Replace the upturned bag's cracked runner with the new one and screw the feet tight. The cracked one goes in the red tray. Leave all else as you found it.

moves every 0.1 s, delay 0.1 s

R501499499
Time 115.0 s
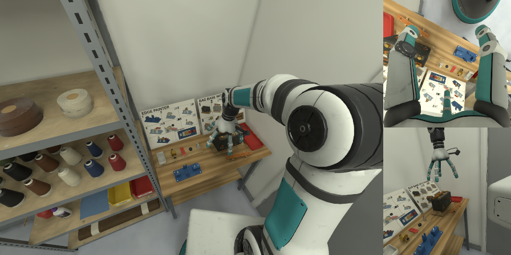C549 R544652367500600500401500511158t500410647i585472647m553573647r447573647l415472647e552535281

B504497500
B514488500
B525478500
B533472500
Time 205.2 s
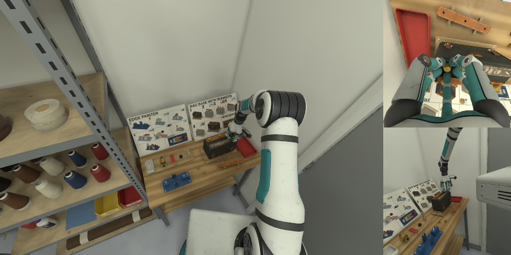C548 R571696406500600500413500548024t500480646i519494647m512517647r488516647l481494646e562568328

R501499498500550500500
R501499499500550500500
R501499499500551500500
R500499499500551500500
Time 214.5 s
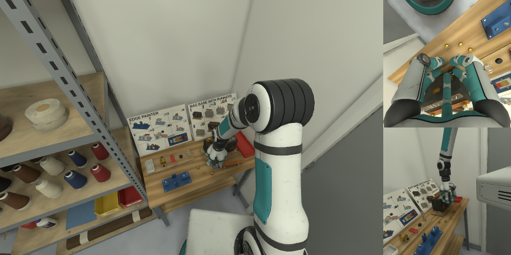C548 R537696363500600501463499593027t500478646i521494647m512517647r487517647l480493646e546547308

R522475534r500501500
R527488542
R528496544500499500500
R526500541
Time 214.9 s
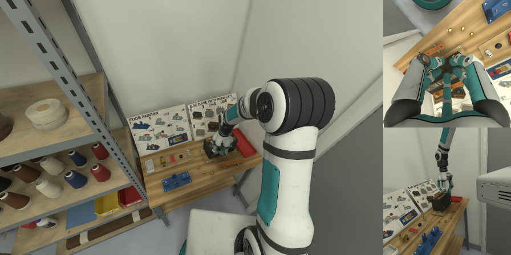C548 R545684377500600500463500593027t500478646i521494647m512517647r488518647l480493646e551547308

R523500535
R517499525
R511498516
R506499507
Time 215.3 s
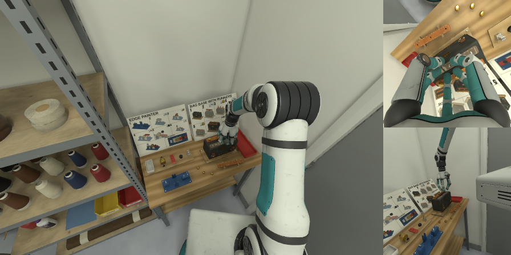C548 R554684392500600500462500592027t500478646i521494647m512517647r487518647l480493646e554554316

hold
R501499499
R501498499500499500500
R501499499
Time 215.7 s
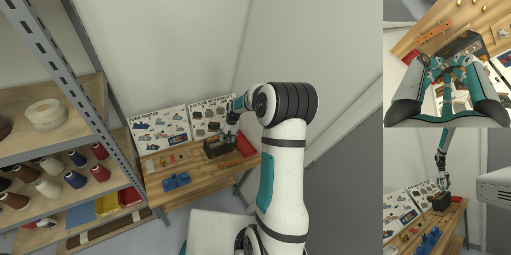C548 R556684394500600500462500592027t500478646i521494647m512517647r487518647l480493646e555555317

hold
Rm501501500r499500500l499500501
Rt500490504i513495505m506508503r494508503l486496505
Rt500469507i543486506m519526506r481525506l456486506
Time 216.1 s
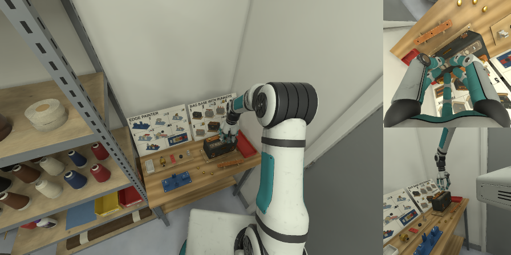C548 R556684395500600500461500592027t500478646i521494647m512517647r487518647l479493647e555555317

Rt500450504i574476493m531542504r471540504l426476493
Rt500446497i573476481m533546497r468544497l427477481
Rt500463494i547484481m524533494r476533494l453485480
Rt500480494l479493487
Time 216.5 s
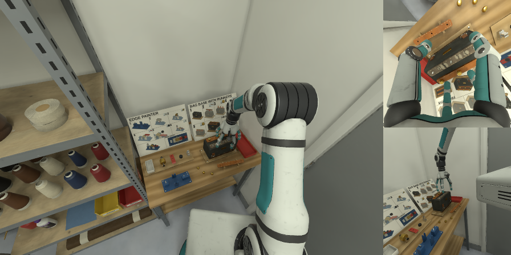C548 R556684395500600500461500592122t500429652i587472647m540556653r461554653l413472647e555555317

Rt500493497i511496491m505506497l488496490
Ri507498493
hold
Rt500508500m499498499r501498499
